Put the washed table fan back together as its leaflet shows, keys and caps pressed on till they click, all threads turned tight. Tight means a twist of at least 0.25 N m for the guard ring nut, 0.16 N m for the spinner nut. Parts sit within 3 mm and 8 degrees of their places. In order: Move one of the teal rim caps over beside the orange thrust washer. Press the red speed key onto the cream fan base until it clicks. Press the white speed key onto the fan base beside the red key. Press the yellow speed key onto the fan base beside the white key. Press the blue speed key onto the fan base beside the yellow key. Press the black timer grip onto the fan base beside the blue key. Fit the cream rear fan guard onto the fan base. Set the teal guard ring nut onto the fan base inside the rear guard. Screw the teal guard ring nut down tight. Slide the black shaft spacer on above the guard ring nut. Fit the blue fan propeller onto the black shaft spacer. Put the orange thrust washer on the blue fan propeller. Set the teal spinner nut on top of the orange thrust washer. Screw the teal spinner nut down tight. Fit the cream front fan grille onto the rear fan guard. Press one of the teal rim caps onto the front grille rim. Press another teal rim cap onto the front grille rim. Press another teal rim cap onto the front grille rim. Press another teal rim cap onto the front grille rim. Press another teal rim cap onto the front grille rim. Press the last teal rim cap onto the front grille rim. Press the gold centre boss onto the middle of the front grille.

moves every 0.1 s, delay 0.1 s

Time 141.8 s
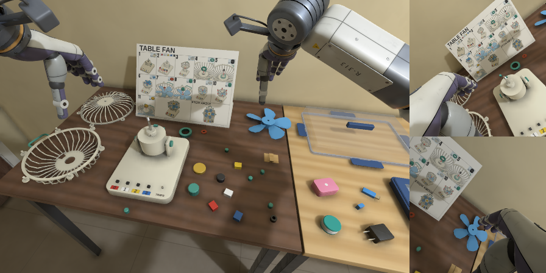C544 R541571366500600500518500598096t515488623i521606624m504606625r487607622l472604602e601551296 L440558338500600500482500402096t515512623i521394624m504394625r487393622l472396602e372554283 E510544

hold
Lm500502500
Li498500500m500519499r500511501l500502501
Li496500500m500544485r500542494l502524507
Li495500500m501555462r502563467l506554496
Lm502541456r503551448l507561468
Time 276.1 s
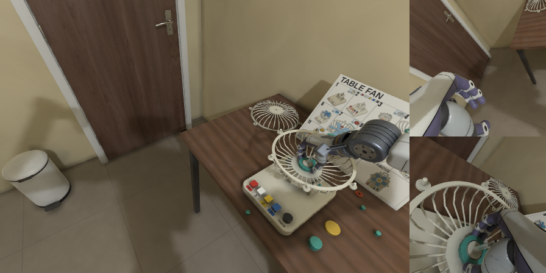C544 R585627349500600500494500600043t516517624i524575625m507576625r490542556l478542551e635565259 L402555305501600500481500402026t515474624i524433626m506433625r490460566l478461559e366552220 E510544

R501501499500548499500
R501501499500547499500
R501501499500545499500e480507530
R501501499500537500500
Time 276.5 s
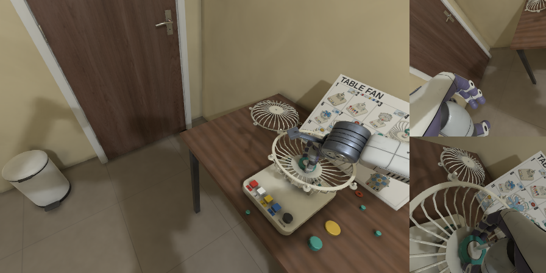C544 R585627349500600500546500589043t516517624i524574625m507575625r490542556l478542551e631568266 L402555305501600500481500402026t515474624i524433626m506433625r490460566l478461559e366552220 E510544

R501501499500528500500
R502502498500523500500
R502502498499520499500t507530492r500501499
R502502497499514499500t510530492i497485497m498481494
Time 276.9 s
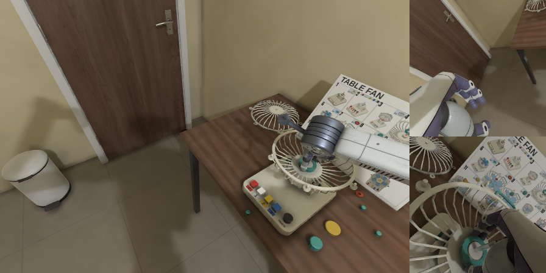C544 R585627349500600501577500563043t510517624i525573625m508576626r490542556l478542551e625570274 L402555305501600500481500402026t515474624i524433626m506433625r490460566l478461559e366552220 E510544

hold
Rt513531493
R502502497
Rt514530493m498482494
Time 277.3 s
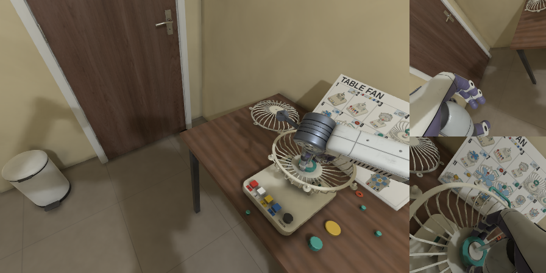C544 R585627349501600501584499554043t509517624i526573625m508576626r490543555l478542550e623571276 L402555305501600500481500402026t515474624i524433626m506433625r490460566l478461559e366552220 E510544

Rt507515498i498493499m498491498
Rt499500500i500501500m500500501
Rt500498500i500502500m500502500
Rt500496500i500504500m501504500
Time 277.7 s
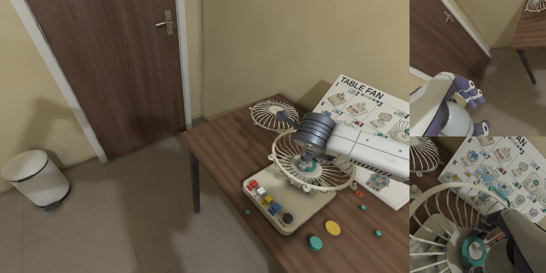C544 R585628349501600500584499554046t509515624i526575626m508577626r490543555l478542550e623571276 L402555305501600500481500402026t515474624i524433626m506433625r490460566l478461559e366552220 E510544

Rt502490500i499511500m500511499r500498502l500499502
Rt504492500i499512499m499512499r500499503l500499503
Rt504496500i498512499m498511499r500498507l501498506
Rt503500501i498510500m498508500l500499503
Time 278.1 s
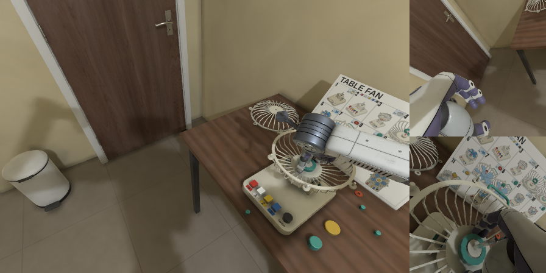C544 R585628349501600500585499553062t512507624i525581625m508585625r490541558l478541553e623571277 L402555305501600500481500402026t515474624i524433626m506433625r490460566l478461559e366552221 E510544

Rt502502500i499503500m498502500l501498504
Ri500497500m499498500r500500502l501499503
Rt502502500i500496500m500495500r500500502l501499503
Rr500500502
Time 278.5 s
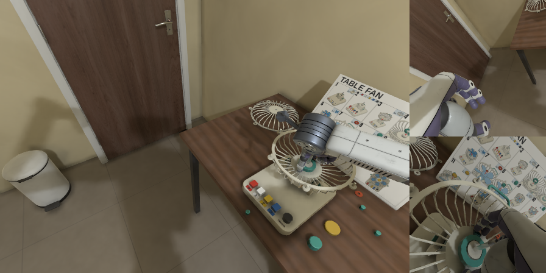C544 R585628349501600500585499553064t514508624i524587625m506588625r490540564l479539558e622571277 L402555305501600500481500402026t515474624i524433626m506433625r490460566l478461559e366552220 E510544

Ri500498501r500500502l500500501
Rm501497500
Rm501496501
R499498500i500499500
R499487500
R499475500m500496500
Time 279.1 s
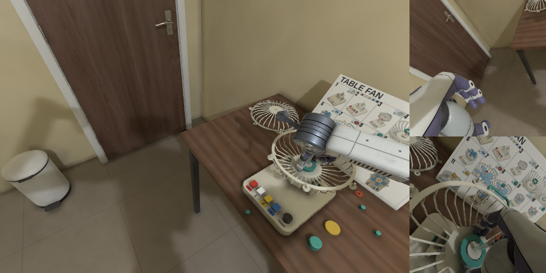C544 R585628349501600500585499553063t515509624i524585626m507587626r490540566l479539559e622571277 L402555305501600500481500402026t515474624i524433626m506433625r490460566l478461559e366552220 E510544

R500466500i500501500e503484500
R501463500t500507500i500494500m500492500e503482500
R501462500500498501500t500512500i500489500m500487500e504480499
R501463497499494500500t500512500i500489500m500488500
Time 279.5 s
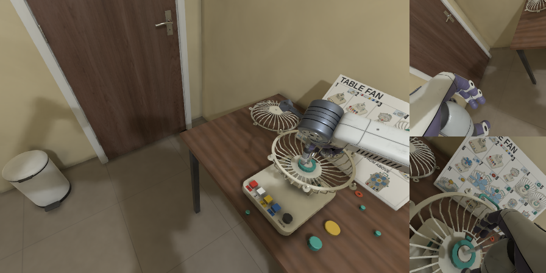C544 R585618349501600500585499553058t515510624i524584626m507582626r490540566l479539559e623567277 L402555305501600500481500402026t515474624i524433626m506433625r490460566l478461559e366552220 E510544

R502467486500488500500t500510500i500495500
R504474474500481500500t500503500i500495500
R508487462500473500500t500503500
R510499456499466500500t500502499i500496499m500498499
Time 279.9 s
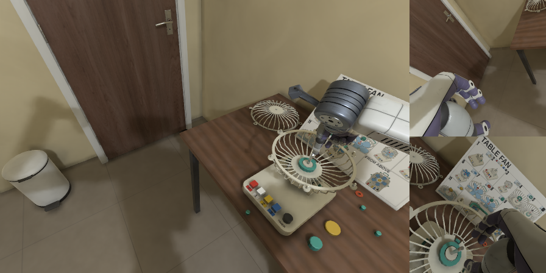C544 R586604343501600500574499567034t515522624i524572626m507570626r490540566l479539559e631560267 L402555305501600500481500402026t515474624i524433626m506433625r490460566l478461559e366552220 E510544

R511509449499462500500t500507498i500495498m500496498r500500498l500501498
R511512445500461501500t499500500i500499500m500500499r500500501l500500501
R511514441500462501500t500498501i500501501l500500501
R511516439500464501500t500497501i500502501m500502501
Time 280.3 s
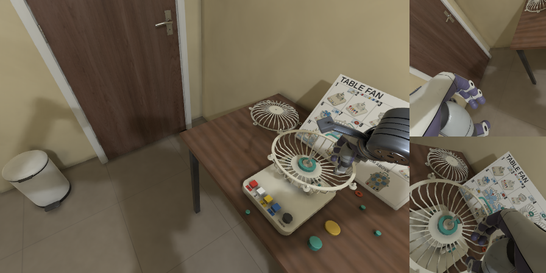C544 R590606324501600500534500594028t515526624i524568625m507568624r490540565l479539559e642560237 L402555305501600500481500402026t515474624i524433626m506433625r490460566l478461559e366552220 E510544

R511517438499465500500
R511517438499466501500
R512516439499466501500
R512516440500467501500e481482421
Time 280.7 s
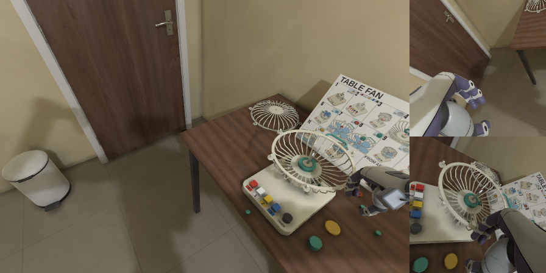C544 R594612301501600500490500599031t515524624i524570626m507570625r490540566l479539560e641554204 L402555305501600500481500402026t515474624i524433626m506433625r490460566l478461559e366552220 E510544

R512516441500468501500e477483430
R512515443500469501500e475485442
R512515445500469501500e475487453
R512516446499469501500e477492459
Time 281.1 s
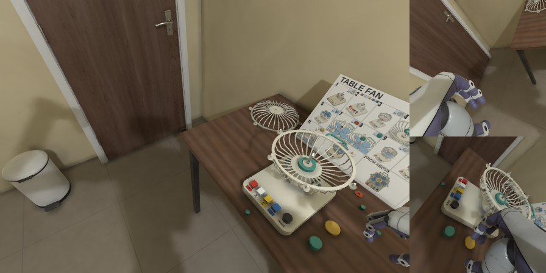C544 R598618279501600500451500587031t515524624i524570626m507570625r490540566l479539560e632549181 L402555305501600500481500402026t515474624i524433626m506433625r490460566l478461559e366552220 E510544

R511517445499466501500
R511518445499463501500
R510522447500461501500
R510524452499463501500
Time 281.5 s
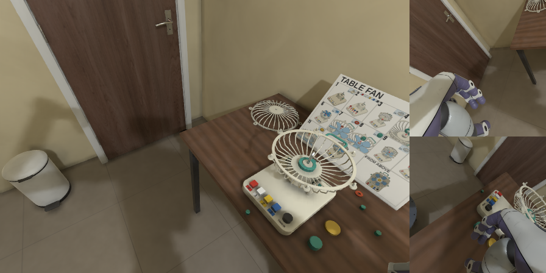C544 R601623261501600501422500562031t515524624i524570626m507570625r490540566l479539560e626547172 L402555305501600500481500402026t515474624i524433626m506433625r490460566l478461559e366552221 E510544

R508533459499466500500
R507543468499468500500
R505549479499471500500
R503545491499475500500
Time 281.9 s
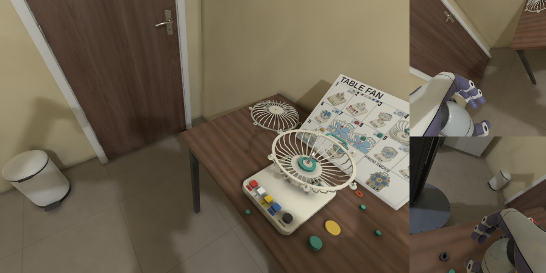C544 R604635246500600502402500522031t515524624i524570626m507570625r490540566l479539560e627548172 L402555305501600500481500402026t515474624i524433626m506433625r490460566l478461559e366552221 E510544

R501531498499483500500
R500515500
hold
hold
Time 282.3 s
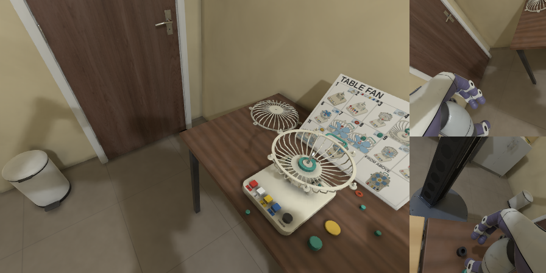C544 R604647243499600501400499498031t515524624i524570626m507570625r490540566l479539560e633551183 L402555305501600500481500402026t515474624i524433626m506433625r490460566l478461559e366552220 E510544

hold
R499511498499500499500e502505503
R498521497e505507509
R498526497e508506516
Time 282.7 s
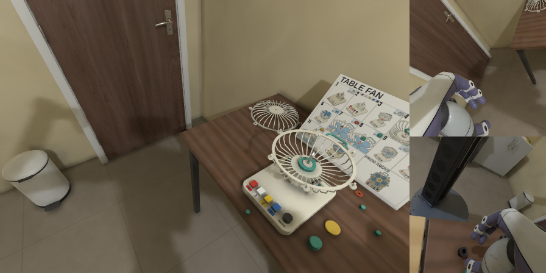C544 R604649242500600500400500498031t515524624i524570626m507570625r490540566l479539560e634552184 L402555305501600500481500402026t515474624i524433626m506433625r490460566l478461559e366552221 E510544

R499523499e508503517
R500515499e505503511
hold
hold
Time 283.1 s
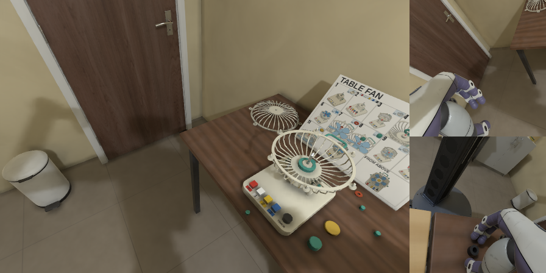C544 R604657242500600500400500498031t515524624i524570626m507570625r490540566l479539560e636554189 L402555305501600500481500402026t515474624i524433626m506433625r490460566l478461559e366552220 E510544

Rt500505500i500494500m500495500
hold
Rt500505500i500494500m500495500
Rt500504500i500494500m500495500
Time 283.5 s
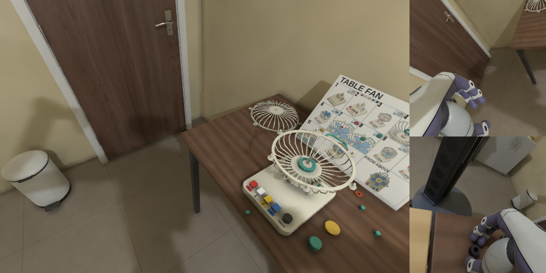C544 R604658242500600500400500498024t515527624i524565626m507566625r490540566l479539560e636554188 L402555305501600500481500402026t515474624i524433626m506433625r490460566l478461559e366552220 E510544

Rt500504500i500494500m500495500
R500500500t500504500i500494500m500495500
Rt500504500i500494500m500495500
Rt500499500i500494500m500499500
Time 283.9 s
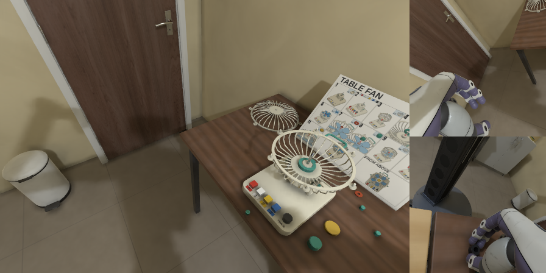C544 R604658242500600500400500498013t515531624i524559626m507561626r490540566l479539560e636554188 L402555305501600500481500402026t515474624i524433626m506433625r490460566l478461559e366552220 E510544

Rt500502499i500498499m500498499
Rt500507498i499498498m499497498r500500498l500500499
Rt501513497i499497498m499495498r500500497l501500497
Rt501510498i499498499m500496499
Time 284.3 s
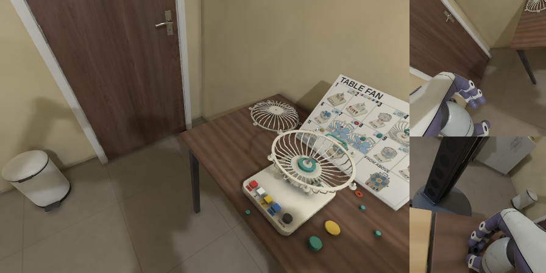C544 R604658242500600500400500498011t515531624i524555625m506559625r490540566l479539560e636554188 L402555305501600500481500402026t515474624i524433626m506433625r490460566l478461559e366552220 E510544

Rt500508498i499497499m500496498r500500497l501501497
Rm500495498r500500497l501500497
hold
Rr500500497l500500498
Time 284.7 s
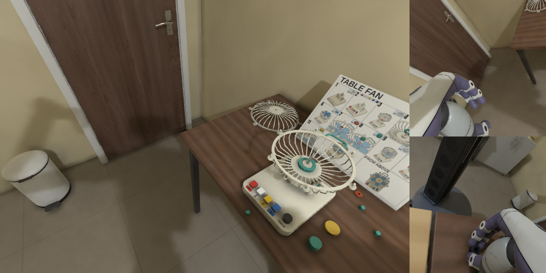C544 R604658242500600500400500498009t515533624i524556625m506560626r491540562l479539555e636554188 L402555305501600500481500402026t515474624i524433626m506433625r490460566l478461559e366552220 E510544

hold
Rr499500497l500501498
R500495500
R500486500
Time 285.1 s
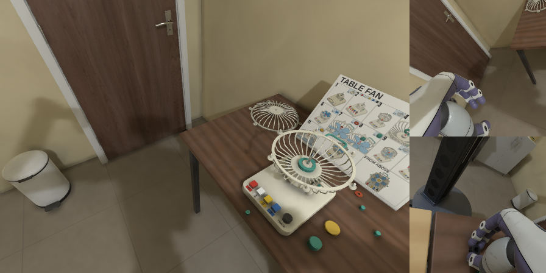C544 R604657242500600500400500498009t515533624i524556625m506560626r490540558l479540553e636554188 L402555305501600500481500402026t515474624i524433626m506433625r490460566l478461559e366552220 E510544

R500473500r500501499l500501499
R500461500
R498454508
R496453520t500508497m500494497r500501499l500501499
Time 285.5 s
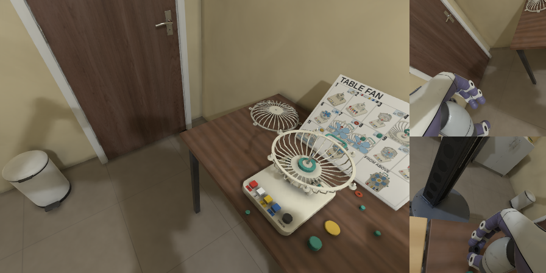C544 R604647242500600500400500498009t515533624i524556625m506560626r490541557l479541552e633552183 L402555305501600500481500402026t515474624i524433626m506433625r490460566l478461559e366552220 E510544

R494457535t500509497i499496499m500493497
R492464545t500510497r500501499e513510525
R491471551r500501499e517513536
R490475554t500509498
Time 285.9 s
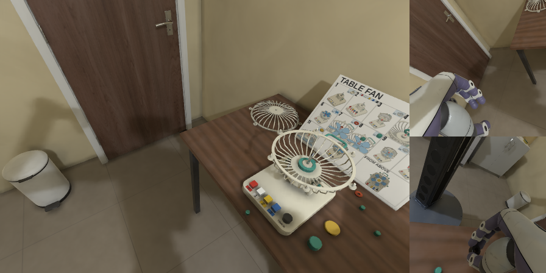C544 R601630257501600500400501498009t515533624i523555625m507559625r490542556l478542551e636553187 L402555305501600500481500402026t515474624i524433626m506433625r490460566l478461559e366552220 E510544

R490478555t500507498i500498499m500495498
R489479556
R489481557
R489482556
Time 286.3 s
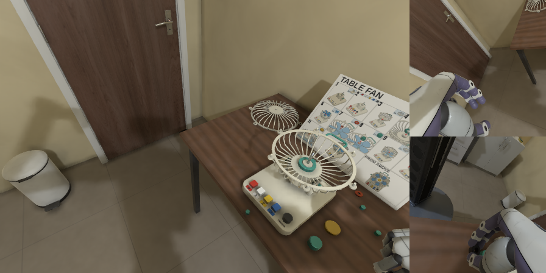C544 R598623275500600500400500498009t515533624i524555625m507559625r490542556l478542551e641556201 L402555305501600500481500402026t515474624i524433626m506433625r490460566l478461559e366552221 E510544

R490481556501499500500
R490481556e503501556
R490481556e499498556
R490481556e495496555
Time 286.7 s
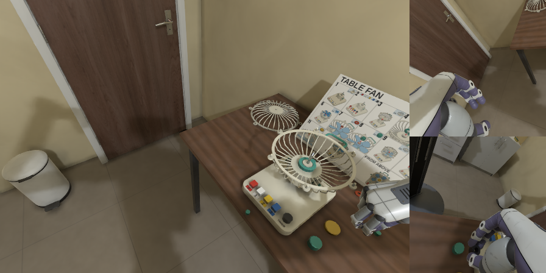C544 R594616297500600500400500497009t515533624i524555625m507559625r490542556l478542551e643558222 L402555305501600500481500402026t515474624i524433626m506433625r490460566l478461559e366552221 E510544

R490481556e492497554
R489481556e489496554
R489482555e485495552
R490481555501499500500e482494552
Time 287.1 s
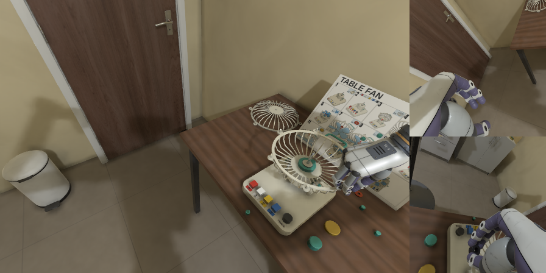C544 R591609317500600500400500497009t515533624i524555625m507559625r490542556l478542551e641556243 L402555305501600500481500402026t515474624i524433626m506433625r490460566l478461559e366552220 E510544

R490482556e478494552
R490484557e474495552
R490492553t501509498m499494498e473498547
R491504545m499494497e474503541
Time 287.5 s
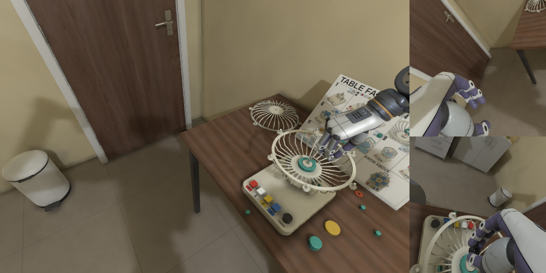C544 R587602341500600500400500496009t515533624i524555625m507559625r490542556l478542551e631554268 L402555305501600500481500402026t515474624i524433626m506433625r490460566l478461559e366552220 E510544

R494516531t501510497m499493497r499501500e480506528
R498523515t501511496i499497499m500492496e490509513
R500521505m500493497e497508503
hold
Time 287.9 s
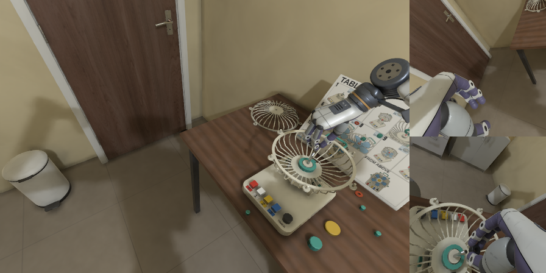C544 R585609349500600500400500496008t516534624i524555625m506559625r490543556l478542551e625557275 L402555305501600500481500402026t515474624i524433626m506433625r490460566l478461559e366552220 E510544

Rt500510497
R500500499
hold
hold
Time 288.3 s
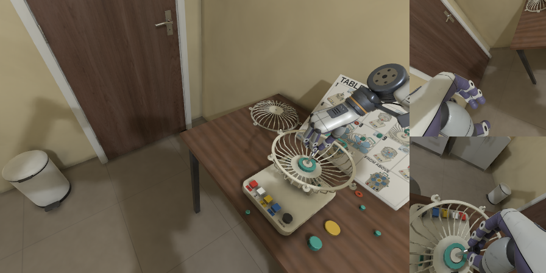C544 R585610349500600501400500496009t516534624i524555625m506559625r489543556l478542551e626557275 L402555305501600500481500402026t515474624i524433626m506433625r490460566l478461559e366552220 E510544

R500503498
R500506496
R500508496
R500507498
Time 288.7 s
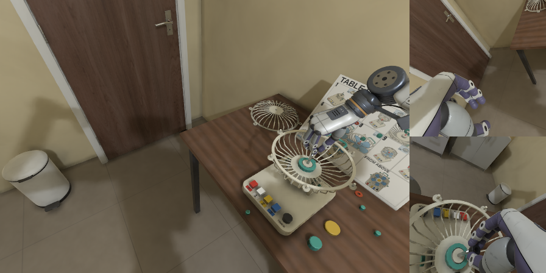C544 R585611348500600501400500496009t516534624i524555625m506559625r489543556l478542551e626558274 L402555305501600500481500402026t515474624i524433626m506433625r490460566l478461559e366552220 E510544

R500505500
hold
hold
hold
R500509500
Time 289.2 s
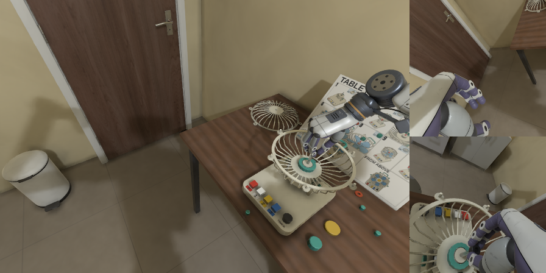C544 R585613348500600501400500496009t516534624i524555625m506559625r489543556l478542551e626559274 L402555305501600500481500402026t515474624i524433626m506433625r490460566l478461559e366552220 E510544

R500518500
R500526500
R500526500
R500522500
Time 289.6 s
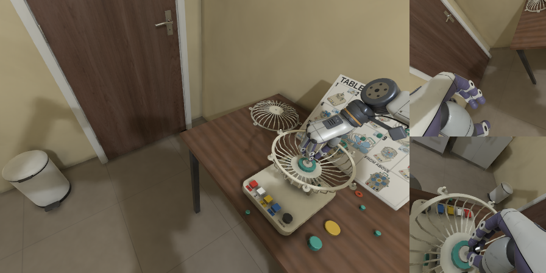C544 R585619348500600501400500496009t516534624i524555625m506559625r489543556l478542551e626561274 L402555305501600500481500402026t515474624i524433626m506433625r490460566l478461559e366552220 E510544

R500516500e499504500
R500509500
hold
hold
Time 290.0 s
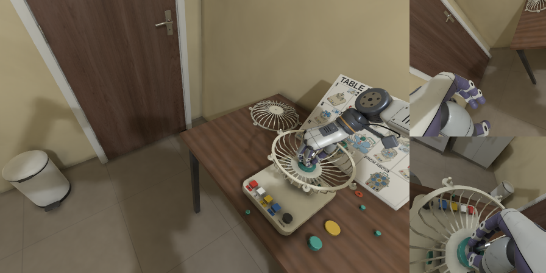C544 R585625348500600501400500496008t516534624i524555625m506559625r489543556l478542551e625563275 L402555305501600500481500402026t515474624i524433626m506433625r490460566l478461559e366552220 E510544

hold
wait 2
Rt499505499i500499500m500496499
Rt499500500i500500501m500499500
Rt500498500i500502500m500502500
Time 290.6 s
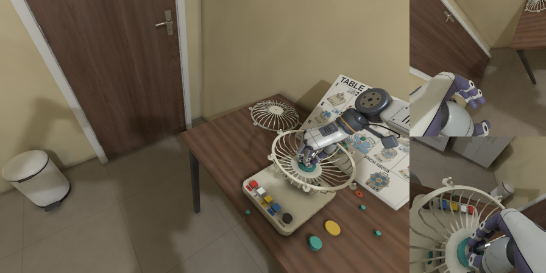C544 R585625348500600501400500496010t515533624i524555625m507559626r489543556l478542551e625563275 L402555305501600500481500402026t515474624i524433626m506433625r490460566l478461559e366552220 E510544

Rt500496500i500505500m500504500
Rt500492500i500514500m500510500r500499502l500499501
Rt500492500i500516500m500510500r500500504l500500503
Rt500496500i500514500m500509500r500498506l500499503
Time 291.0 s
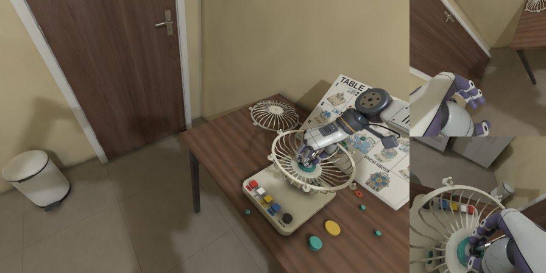C544 R585625348500600501400500496023t515527624i524563625m506566625r490542557l478541552e625564275 L402555305501600500481500402026t515474624i524433626m506433625r490460566l478461559e366552220 E510544

Ri500503500m500502500r500499503l501498506
Rm500499500r501497504
Ri500497500r501498503l500500503
Rr500499503l500500502
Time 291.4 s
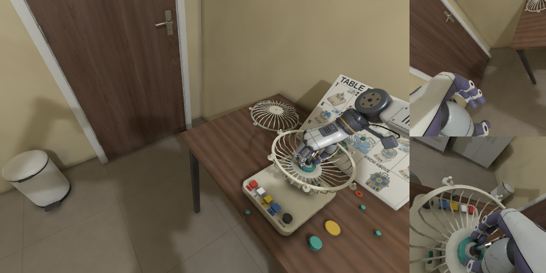C544 R585625348500600501400500496031t515524624i524570625m506570625r490540563l478539558e625564275 L402555305501600500481500402026t515474624i524433626m506433625r490460566l478461559e366552220 E510544

Ri500499500m500499500
Rr500501502
R500498500
R500488500
R500476500
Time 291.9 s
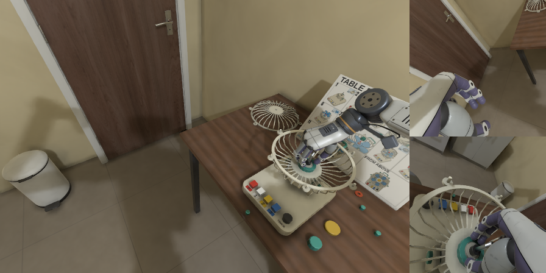C544 R585625348500600501400500496030t515524624i524569625m506569625r490540566l478540559e625564275 L402555305501600500481500402026t515474624i524433626m506433625r490460566l478461559e366552220 E510544

R500467500
R500464500t500494500i500507500m500507500
R501461499500504500500t500482500i500519500m500518500e505481496
R505461498500508500500t500482500i500518500m500518500
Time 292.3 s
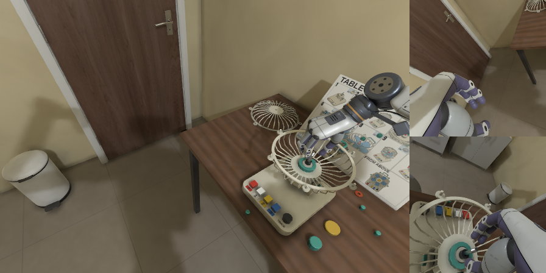C544 R585611348500600501400500497043t515518624i524576626m506576625r490540566l478540559e626558274 L402555305501600500481500402026t515474624i524433626m506433625r490460566l478461559e366552220 E510544

R522471490500513500500
R541485482500517501500
R555499476500521501500
R557506474500523501500e524500451
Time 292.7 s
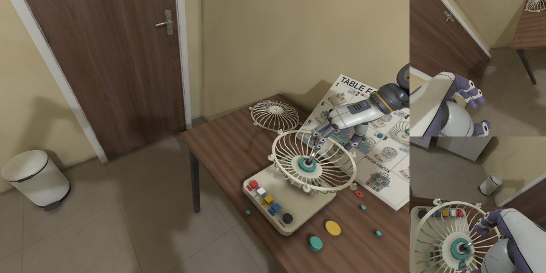C544 R595603344500600501401500514067t515506624i524588625m506588625r490540566l478540559e632555266 L402555305501600500481500402026t515474624i524433626m506433625r490460566l478461559e366552220 E510544

R557510474499523500500
R556511475499522500500
R556512475500520500500
R556513475500519500500
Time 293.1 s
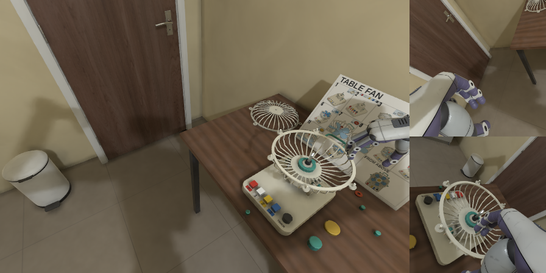C544 R616607334500600500409500542068t515505624i524588625m506588625r490540566l478540559e640555248 L402555305501600500481500402026t515474624i524433626m506433625r490460566l478461559e366552220 E510544

R556513475500519500500
R556513475500519499500
R556513475500519499500
R555512475500519500500
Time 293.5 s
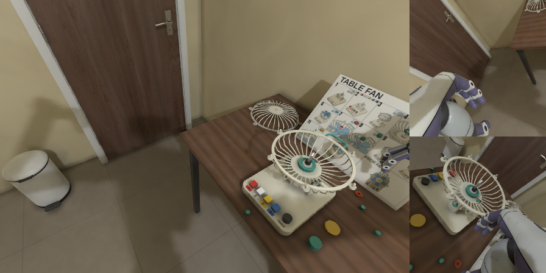C544 R637612325500600501422500563068t515505624i524588625m506588625r490540566l478540559e643557234 L402555305501600500481500402026t515474624i524433626m506433625r490460566l478461559e366552220 E510544

R555512475500519500500
R555512475500519500500
R557513475500519499500
R556513475500519499500
